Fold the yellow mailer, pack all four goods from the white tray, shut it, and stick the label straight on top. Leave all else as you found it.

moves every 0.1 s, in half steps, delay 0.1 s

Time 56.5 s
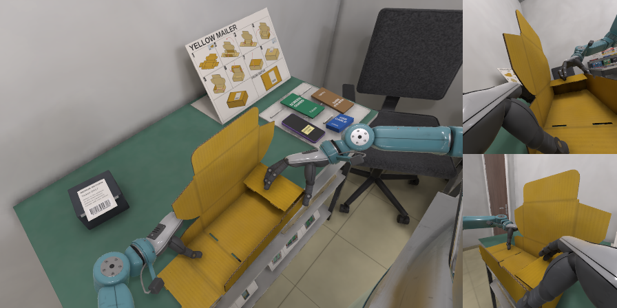C546 R528649355460572443410480538090t515494624i521599625m505599626e638612356 L471659335562574527481547414094t525507623i520401626m504396626e464632239

Rm498498500 Lt489498500
Lt488498500
Li502510502
Rt499501500 Lt487498501
Lt486498501i503510502
R498498501499498491500m499499499
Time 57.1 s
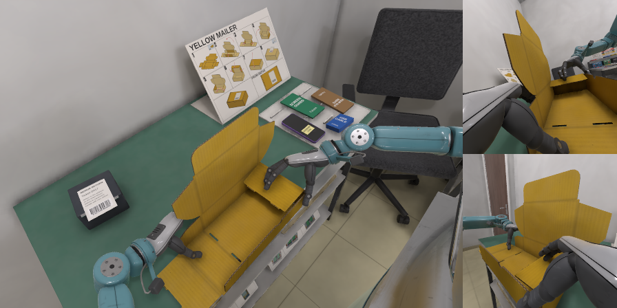C546 R528649355460572443410480538090t515494624i521599625m504599626e638612356 L471659335562574527481547414093t525507623i520402626m504396626e464632239

R497488502495494472500 Lt485497500i503510502
R495480506496486456500t499501500
R492480510507476451500 Lt484498500
R494484512521462456500 Lt484498500
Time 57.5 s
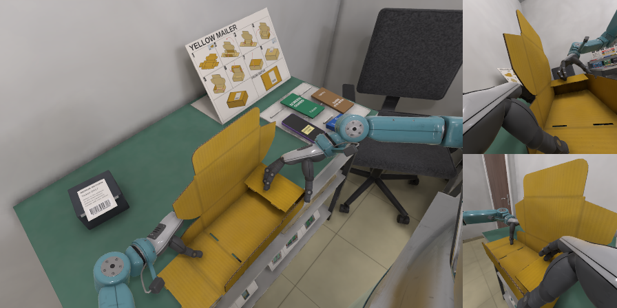C546 R528646355482578440405501530089t515495624i521599625m504598625e628609365 L471659335562574527481547414093t525507623i521402626m504396626e464632239

R498492514538446474500t500499500m500500501 Lt483498500
R499500513550436495500t501501500i500498500m500498501 Lt483497500
R498506511555430508500 Lt482497500
R496512512555428523500t501504500i500496500m500496500 Lt481498499
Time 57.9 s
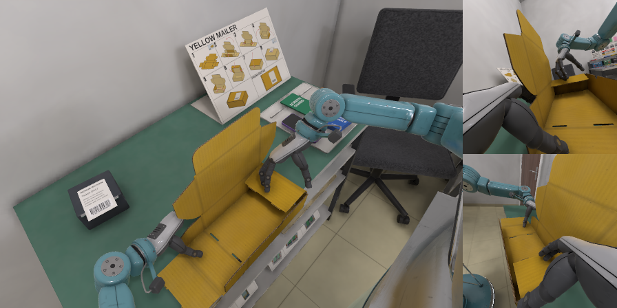C546 R529645358511591461401512499089t515495624i521599625m504598625e617609370 L471659335562574527481547414093t525507624i521402626m504396626e464632239

R496522512549428546500t500507501i500496501m500498500 Lt481497499
R498526511537428564500t500516501i500490501m500495500
R497524509528434568500t501527500i499483501m500491500 Lt480497500
R492516510520450557500t501525499i499483500m500491500
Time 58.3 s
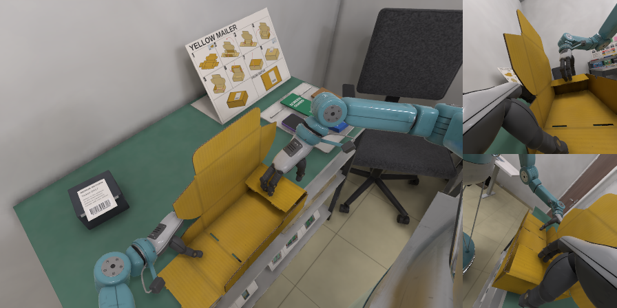C546 R527649362484599500419487443069t515508625i521590626m504592625e623610367 L472659335562574527481547414093t524507623i521402626m504396626e464632239

R492508506513474530500t501524495i500481498m500488499 Lt480497499
R492500499509492506500t499488499i501503499m500499500
R488496494507500495500t497484499i501509499 Lt479497499
R491502494505502494500t497488499i501507499m500501500 Lt479497499
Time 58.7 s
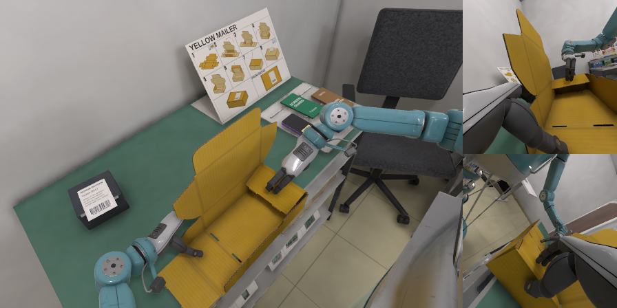C546 R526650363466594505433480428046t517518625i521577626m504582625e625610366 L472659335562574526481547413093t524507624i521402626m504396626e464632239

R497516500505500494500t499497499i501503499m500499500
R501526502507500495500t500505500i500496500m500496500 Lt478497498
R502528503508500494500t501509500i500494500m500498500 Lt478497498
R503526505507500493500t501514500i500491501m500497500 Lt477497498i502509501
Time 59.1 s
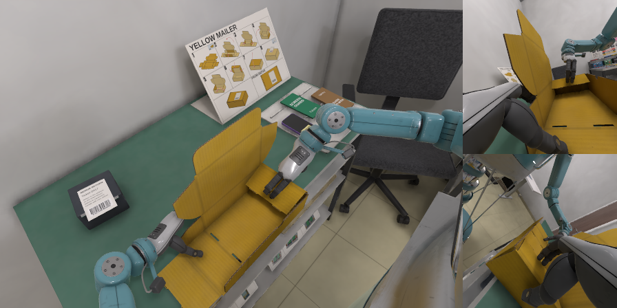C546 R525653363470595510432486428058t515510624i521584625m504582625e623611366 L472659335562574526481547413093t523507624i521402626m504396626e464632239

R502522506507500493500t500506500i500495500m500499500 Lt478496499
R502518506508500494500t500504500i500494500m500497500 Lt478496499
R502516506508500494500t500503500i500494500m500496500 Lt477496499i502510502
R502514506508502494500t500504500 Lt477496498i502511502
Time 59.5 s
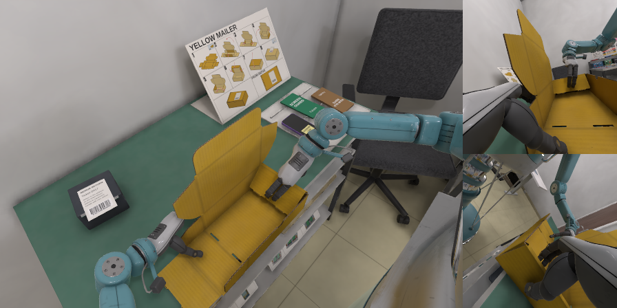C546 R526657363474595515432493427046t516518624i521579625m504580625e622612366 L472659335562574526482546413092t523507624i521402626m504396626e464632239

R502512506508502494500t500504500i500495500m500497500 L505524497
R503508505508500494500t500504500i500495500m500497500 Li502510502
R502506503507500493500t500504500m500496500
R502506506507500493500t500504499i500495499 Lt477496499
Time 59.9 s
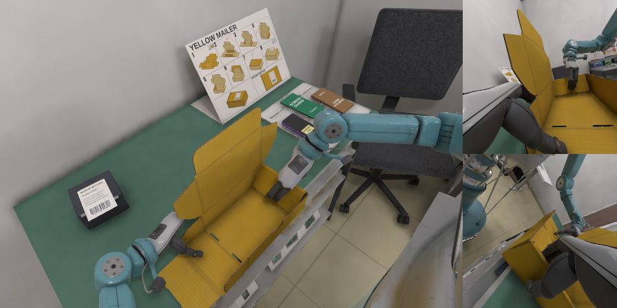C546 R527659365478595521431501427036t516523624i521574625m504575625e622612366 L472659335562574526482546413092t522506624i521402626m504396626e464632239

R502506506508500494500t500504499i500495499m500496499 Li503510502
R502504506507500495500i500495500m500497500
R500504507i500496500m500498500 Lt476497498
R501506509t500502500i500496499m500498500
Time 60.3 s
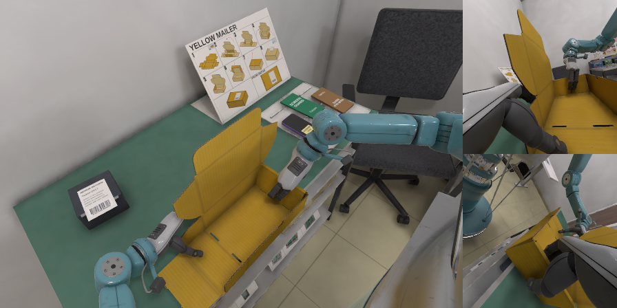C546 R528660365482595526432507427029t516527623i521571625m504571625e621612367 L472659335562574526482546413092t523506624i521402626m504396626e464632239

R500508510t500503500i500495499m500498500
R501508512497500502500t500504500i500494499m500498500
R504506512490500510500t500504499i500493499m500497499
R505504511483500514500t500504499i500492499 Lt475497498
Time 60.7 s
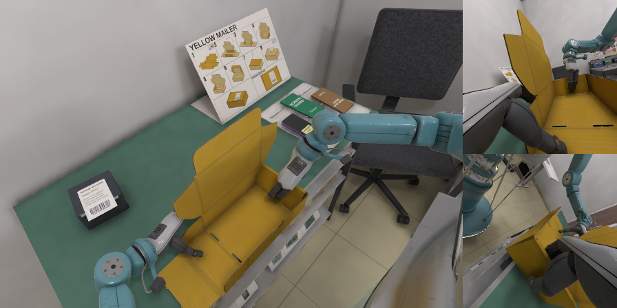C546 R528660366480595524432504427025t516531623i521571625m504570625e622612366 L472659335562574527482546413092t523506624i521402626m504396626e464632239

R505504511481500518500t500504499 Lt475497497
R505502511481502518500t500504499i499491498m500497499 Li503509502
R505500511484502516500t500506499i499489498m500495499
R502500510486500515500t500506499i499488498m500494499 Lt475496498
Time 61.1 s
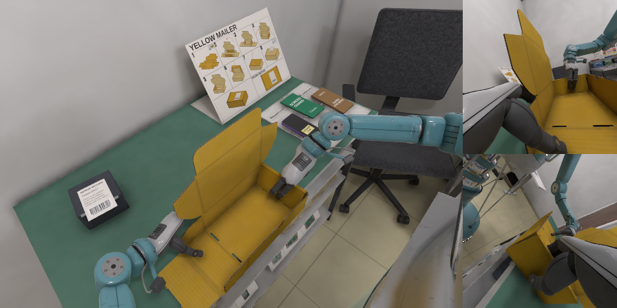C546 R528661366469594512432487428021t516534622i522570625m504570625e625612365 L472659335562574526482546413092t522506624i521402626m504396626e464632239

R501498509488500514500t501506498i499487497m500493498 Lt475496498
R501498509488502511500t501508498i499487497m500492498 Li503509502
Rt501509497i499487496 Lt474497497i503508501
Rt501510497i500486496
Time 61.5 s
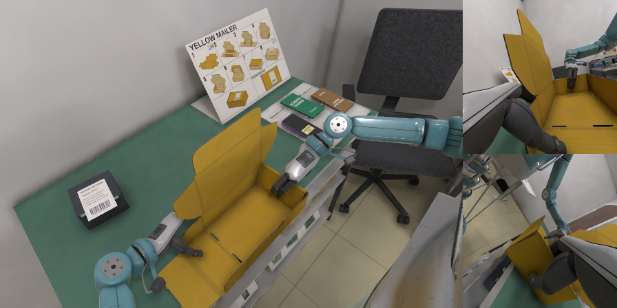C546 R528660367460592502434473430019t516535622i521569626m504569625e627613362 L472659335562574527482546413091t522505624i521402626m504396626e464632239

Rt501511496m500492497 Li503507501
Ri499485496m500491497 Lt474497497
Rt502512496 Li503508502
Rt502513495i499484495
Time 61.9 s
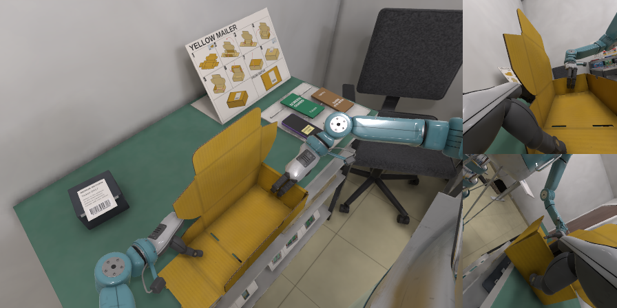C546 R528660367460592502434473430018t516535622i521568626m504568625e627613362 L472659335562574526482546413092t522505624i521401626m504396626e464632239

Li502509502
R500498507500500503500t502515495i499483495m501490497 Lt474497497
R500498507495500506500
R501500509490500510500t502516494i499482494m500490496
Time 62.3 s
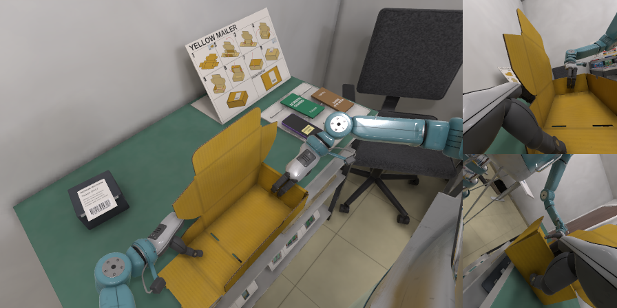C546 R528660367459591501435472430017t516535622i521567625m504568625e627613362 L472659335562574527482546413091t522505624i521401626m504396626e464632238

R501500509488502511500t502517493
R500500507491502509500
R500498507t503520492i500480493m501488495 Li503509502
R499498506
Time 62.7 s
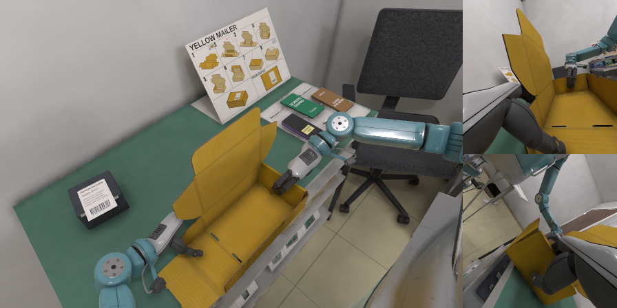C546 R529660367454589496436463432013t515538621i521565625m504566625e628615361 L472659335562574527482547413091t521505624i520402626m504396626e464632238

Rt503520492i499480493m500488496 Lt474497497
Rt503521491
Lt475497497i503508501
hold
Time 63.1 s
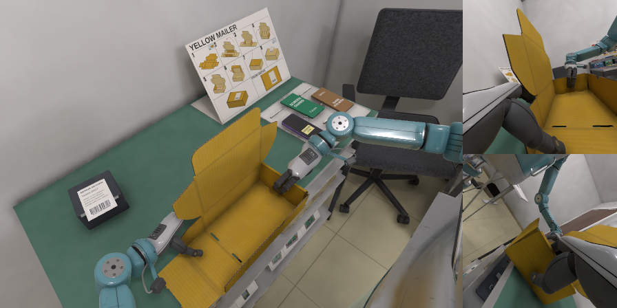C546 R529660367454589496436464432009t516538622i521561624m504563624e628615361 L472659335562573527482547413091t521505624i521402626m504396626e464632238

Rt503522490i499484494
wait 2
R498496504t502517493i499488495m501493497 Li503509502
R498492504t501506498i500496499m500498499 Lt476498497i503510502
R498488504t500499500i500501500m500501500
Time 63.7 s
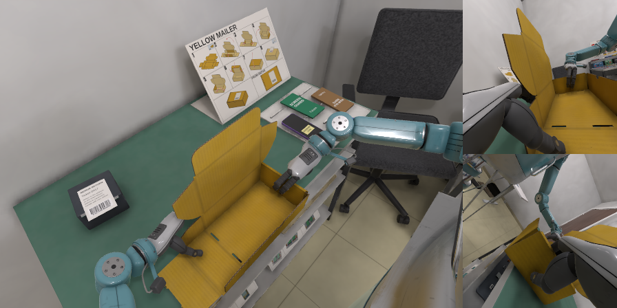C546 R529659367454589496436464432009t516538622i521561624m504563624e628615361 L472659335562574527482546413090t521504624i521402626m504396626e464632238

R496480505499500498500t500499500i500501500
R491456504502496479500t500499500i500501500m500502500 Li503510502
R488434504508494455500t500498500i500502500m500502500
R491430509514494444500t500497500i500503500m500503500
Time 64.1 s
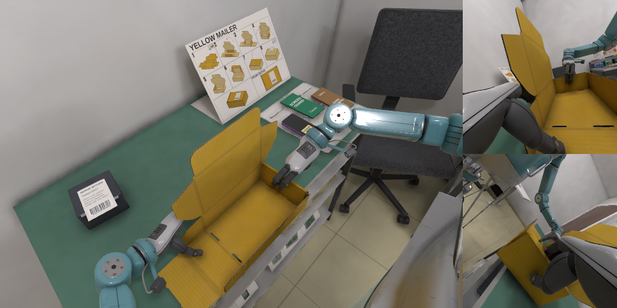C546 R528651368469595498433477430013t516536622i522563625m504565625e624609367 L472659335562574527482547413090t520504624i521403626m504396626e464632238

R495440513514496446500t500495500i500502500m500501500 Lt477498498
R501466516508498465500t499494501i500502500m500501500
R508492514t499494502i500502501m500501501 Lt478498498
R506512508t500495502 L505524497
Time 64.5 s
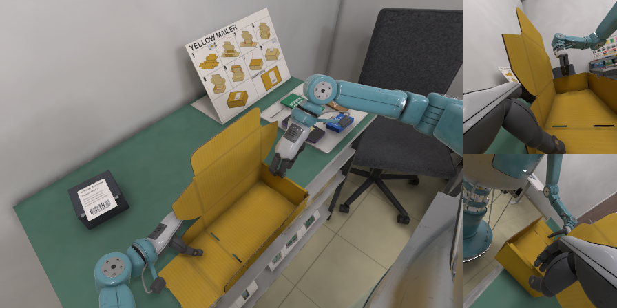C546 R529643371495600505431500427022t515529623i522566625m504567625e614605373 L472659335562574527482547413090t521504624i521403626m504396626e464632239

R502524503500500500500i500502500m500501500
R498528501
R498526501t500499500i499501500 Lt477498497i502509501
R500524503m500504502
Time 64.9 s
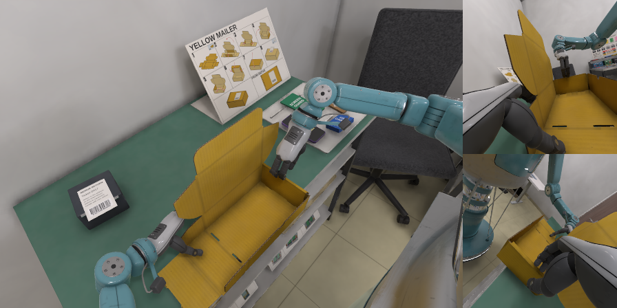C546 R530646371494600505431499427025t515526624i522567625m504565623e614606373 L472659335562574527482547413090t521504624i521402626m504396626e464632239

Rm500506504
Lt477498498i502510502
Rm500508505 Li502511502
Li502510502
Rm500509506
Rm499510506 Lt476499497
Ri501499500m499512507
Rm499513507
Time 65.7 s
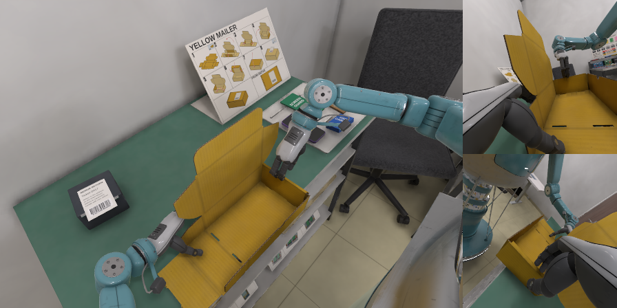C546 R529646371493600505431499427026t515526624i521569625m504564623e615606372 L472659335562574527482547413089t520504624i521402626m504396626e464632239

Rm499514507
Ri500498500m499515507
Lt476498497
Rm499516507
Rm499517507
Rm499518507 Lt475498497
Rm499519507
Ri499498499m499520507
Lt475498496
Rm499521506 Li503509502
R498526501m499522506
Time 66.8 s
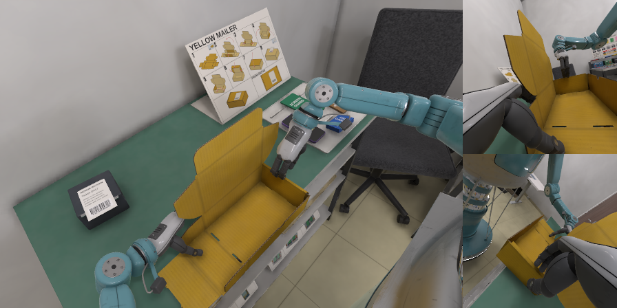C546 R530645371493600505431499427026t515526624i521568625m504565624e615606372 L472659335562574527482546413089t519503624i520402626m504396626e464632239

Lt475497497
Rm498523506 Lt476498497
hold
Rm498524506
Ri501499500 Li504508502
Rm498525506
Li504508501
Rm498526506 Li504507501
Ri500499500 Li504505501
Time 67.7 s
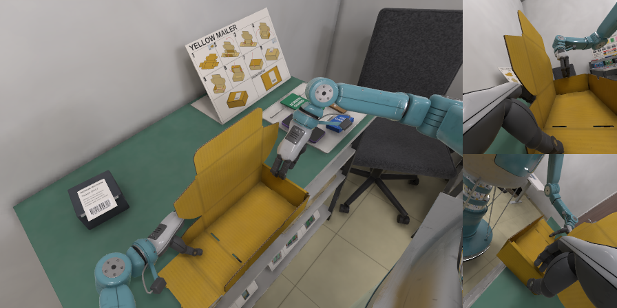C546 R530645371493600505431499427026t515526624i521568625m504566625e615606372 L472659335562574527482547413088t518503624i521402626m504396626e464632238

Li504505501
Rm498527505
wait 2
Rm498527505 Li504506501
Rm498527506
Li504507501e522516507
Le536524514
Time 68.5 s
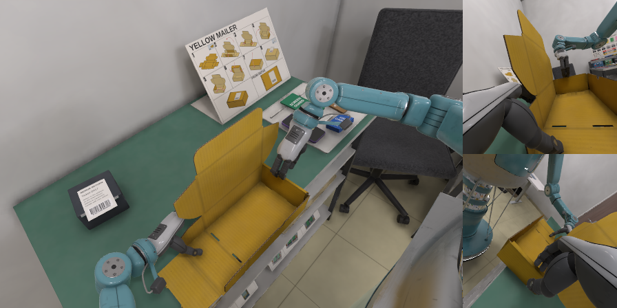C546 R530645371493600505431499428027t515526624i521568625m504567624e615606372 L472659335562574527482546413088t518502625i521402626m504396626e465633239

Ri499498500m498528505 Li503509502e544526518
Le546522521
Li503510502e540518519
Li503509502
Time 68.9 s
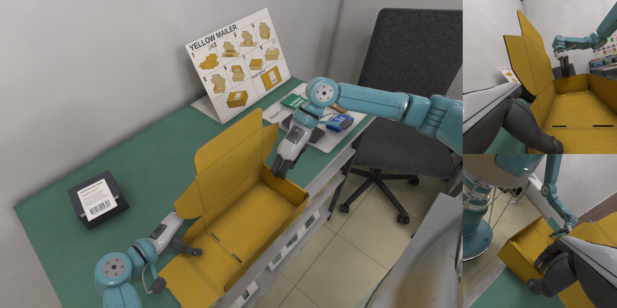C546 R530645371493600505431499428027t515526624i521569626m504567624e615606373 L472659335562574527482546413088t518502624i521402626m504396626e471636242

Ri500497500m498527506 Li503509502
hold
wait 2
R479496488500504493500t500498500i501499499m498530505 Lt476499496
R459472473499508491500t500492501i501506500m498537503
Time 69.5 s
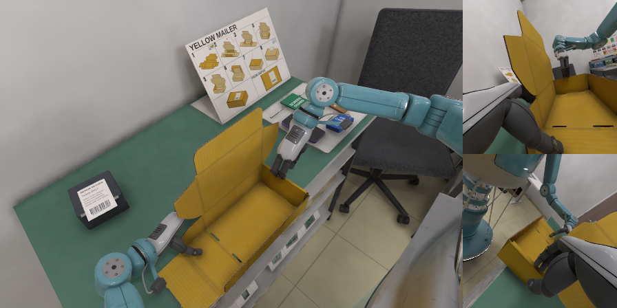C546 R530645371494600505431499428027t515526624i521569626m504568625e614606373 L472658335562574527482547413088t518502624i521402626m504396626e473637243

R435474455500510493500t500487500i500514500m500519497
R428494445500512493500t500486500i500515500m501496497 L500522497i503508501
R433528446498512494500m502487499 L491510501
R448558456499512496500m501488499e459528487 L477500499506502501500t476499497i503507501e481488497
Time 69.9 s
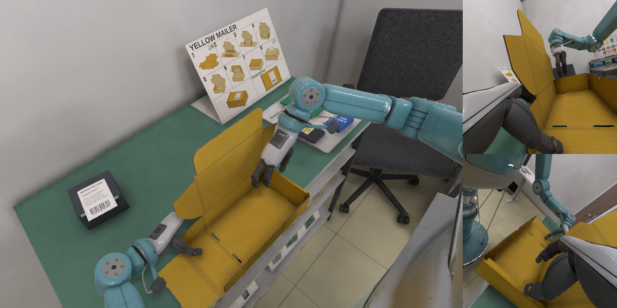C546 R517642361500600504425503434061t515512624i521582626m503594626e600610373 L472658335562574527482547413086t516501624i522403627m504396626e472636243

R472582473499512496500m500493499 L462500470504492495500i501506501e480498465
R491590491499510496500 L450502439499480488500t489504498i500504501
R499574498499506498500 L447504425496474483500t494506498i498490499
R500548500m500499500 L449506423495472482500t500507499i498487498
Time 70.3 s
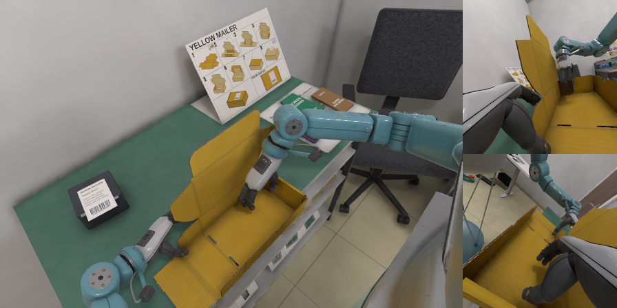C546 R512657356504600504421506439060t515510624i521584625m504585626e598615371 L465657330563572531490547412077t498495623i524410628m504396626e470637236

R501536502 L450506425492472481500t506508500i498488497
R501534502 L457504428491472480500t508507501i499497499m500502500
R504526502 L492498442490464475500t508504501
R505526504 L531492457488456472500t511502502
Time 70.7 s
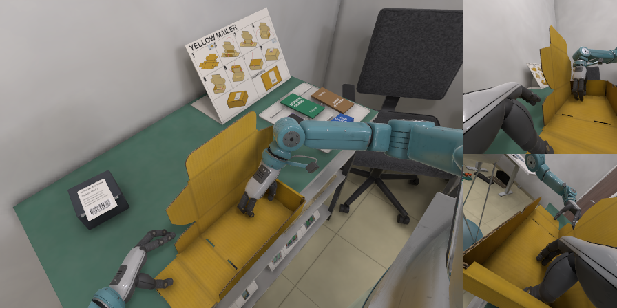C546 R511664356503600503420504440058t515510624i522583625m504583625e598618369 L455657314564565541515542410089t503502623i521399626m504396625e472639220

Ri499503501m500502501 L553490461485452469500t510502501i500500499m500504500
L560490460485452469500t507499500i500500499m500504500
Rm500503501 L563492461485452469500i500499499m500505500
Ri499504501 L569496462487452468500t501496500i500500499m500505500e624502443
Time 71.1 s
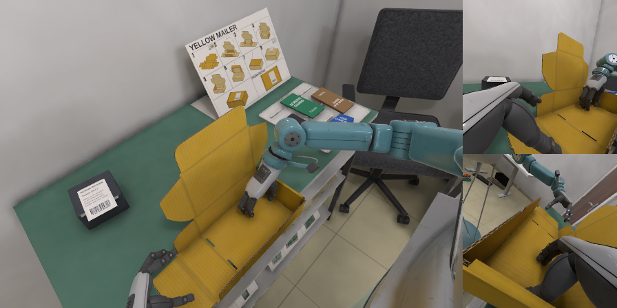C546 R511664356501600501420502440058t515510624i522582625m504583625e599618368 L466654304559556558557523421085t515503625i521404627m504401625e493643197

L575502465488452469500i500502498m500505500e652500467
Ri499505501m500504501 L572508467488454472500t500491501i500497499m500502500e650488478
Ri498505500 L542506480492472481500t500499500i500492498m500501500e591486488
L514504495i500497499e529494497
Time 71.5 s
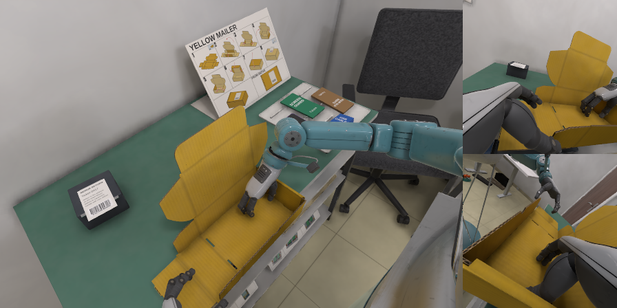C546 R511664356501600501420501440058t515510624i522583626m504584625e599618368 L481654297548550572583502444077t515497625i521404627m504406625e521641191

Rt500498500i498505500 L500504503499500498500i500502499
Ri498506500m500504501
Rt500498500 Li500503500
Lt500491501i500505501m500504500
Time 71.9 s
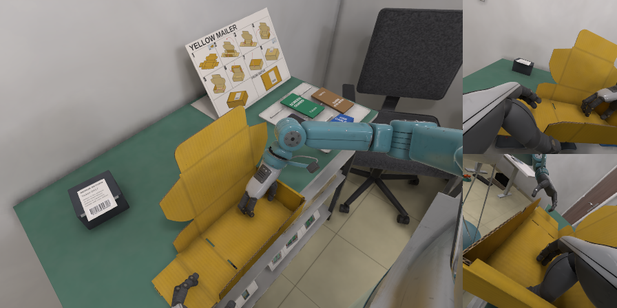C546 R511664356501600501420502440058t515510624i521583625m504584625e599618368 L481654297547550573584500445079t515499625i521404626m504406625e522641191

Ri498507500 Lt501480500i500511502m500507500
L497504502t500499500i500499500m500501500
Rt500497500m501505501 Lt500509499i500497499m500497500
hold
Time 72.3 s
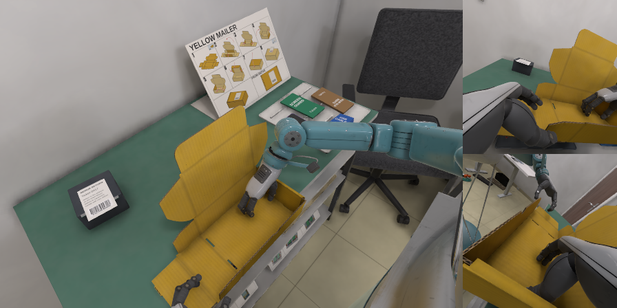C546 R511664356501600501420502440058t515510624i521583625m504584625e599618368 L481654297548550573583500445070t515493625i521408626m504409625e521641191

Ri498508500
hold
hold
L506510508500502500500t500499500i500499500e483500493
Ri498509500 L508516519500504500500t500493501i500503501m500502500e468502493
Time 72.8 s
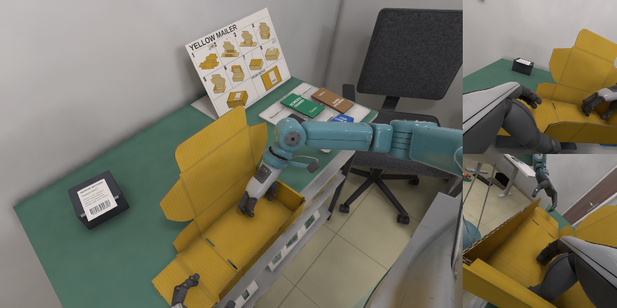C546 R511664356501600502420502440059t515510625i521583625m504584625e599618368 L481654297548550573583500445077t515499624i521407626m504407625e521641191

L485514542500504500500t500499500i500501500e458516524
Rt500496499 L463508562t500495500i500502500e454526559
L465504573499496498500t500488500i500506500m500504500e460526565
Ri498510500 L483502570499494498500t500501500i500498500m500501500e467518554
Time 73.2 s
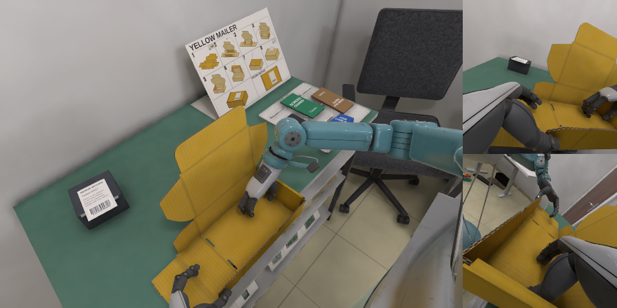C546 R511664356501600502420502440058t515510624i521583625m504584625e599618368 L479657305549550571582501443073t515496625i521409626m504409625e513644196

Rt500495500 L506502564498498501500t500505500i500499500m500499500e467512540
L522500556498504501500t500508499i500498499e466506528
Rt500494500m500505502 L532502549500508500500t500505499e488506532
Ri498511500 L531502537500510500500e505506531
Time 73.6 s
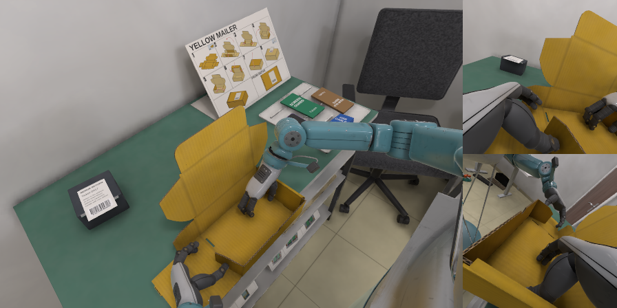C546 R511664356501600501420502440058t515510624i521583625m504584625e599618368 L479657318549550571582500443073t514497625i521409626m504409625e505647205

L494502495500508500500t501502500
R504526502504502492500 L447500449500508500500
Rt500494500 L423498422500514500500t501501500
L417498423500520500500t501498500
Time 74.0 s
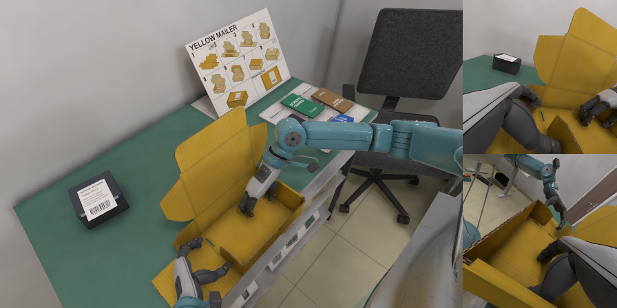C546 R511664356501600502420502440059t515510624i520584626m504584625e599618368 L476657315555550567578500437076t515500624i521409625m504409625e493643199

L405500469499532498500t500498500e371448483
L394502520499546498500t500498500e373464562
L427498563502552499500
Rm500506501 L480496580502554499500
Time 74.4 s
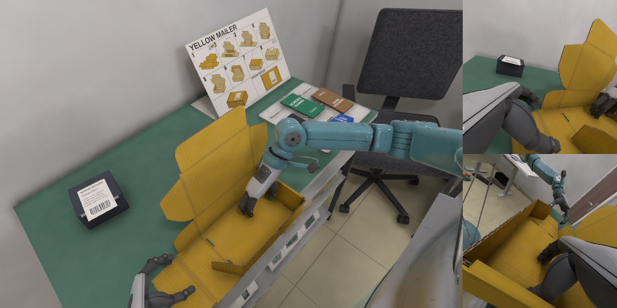C546 R511664356501600502420502440061t515509625i520585626m505584625e599618368 L456657311571551550558500418075t515498624i521409625m504409625e468635207

Ri500509499m499506501 L530498543500542500500
L556500490500522500500
Ri500508500m499506501 L576506469498488501500
Ri501507500 L585506482498456501500
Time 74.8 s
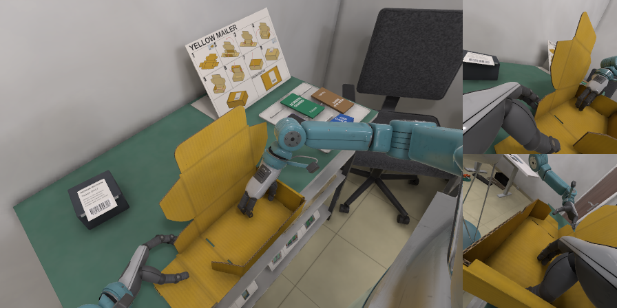C546 R511664356501600502420502440061t515509625i520586625m505584625e599618368 L462656316581550531536500407075t515498624i521408625m504409625e465635216

Rt500496499 L582502509500444500500
Rm499506502 L567496534502446499500t500501501i500500501m500499500e615548486
Ri501506500 L551494545503462498500t500502501i500498501m500497500
L541498545t500501500i501499500m500499500
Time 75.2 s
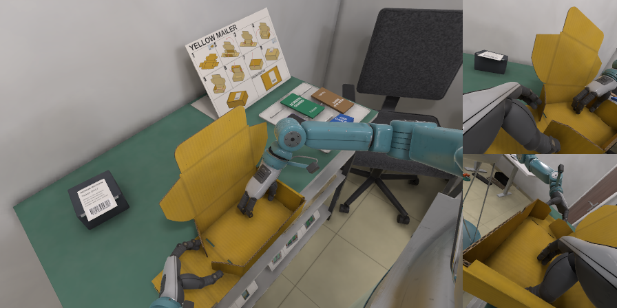C546 R511664356501600502420502440061t516509624i520586625m505584625e599618368 L480657319563550559568500427076t515499625i521408626m504408625e489644205

Rt499495500m498506502 L540500543500496500500t500504500i501495500m500496500
L538502544t501504500
Ri502506501 L537502543t501507500i501493500m500495500
Ri502505501 L533502540t502506499i501495499e520508535
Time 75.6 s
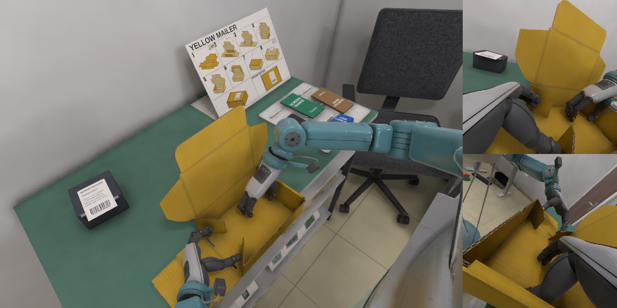C546 R511664356501600502420502440061t515509624i520586625m504584625e599618368 L488656327561550562571500430084t514503625i521403626m504404625e496647213

L522502528t502505499i500496499m500497500e509504523
L510502515t501502499i500498499m501500500
Rt499498500i501507500m499504501 L479502483500504500500t500496501i500502501m500501500
Rt500505500i500501500m500499500 L444502451500508500500t500484503i499511502m500505500
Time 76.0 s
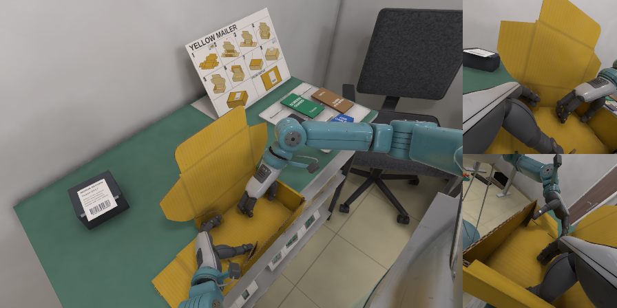C546 R511664356501600502420501440061t516509624i521585626m504585626e599618368 L492656332561550562571500430093t516507624i521399625m504401626e498648216

Rt500511499i500496499m500496499 L417502426500516500500t500472502i499519502m500510500
Rt500515498i500493499m500494499 L407502419499522498500t501466499i499522501m500512499
Rt500496500i500499500m500500501 L431500443499518498500t501475497i500516499m500509499
R508524504m500502501 L471500479t499522498i501486498m500493500
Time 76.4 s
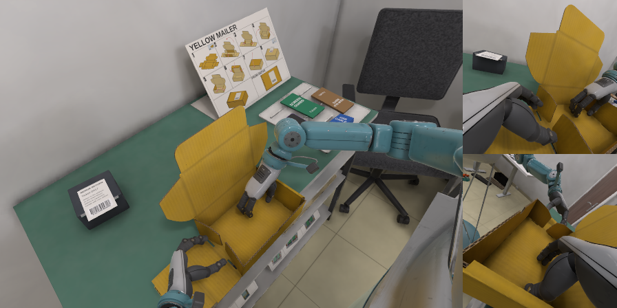C546 R511664356501600501420501440047t516521623i521583625m504582625e598618368 L475657316568550553562500421043t516475626i520421627m504413625e475637200

hold
L500502503
hold
Rm500502501
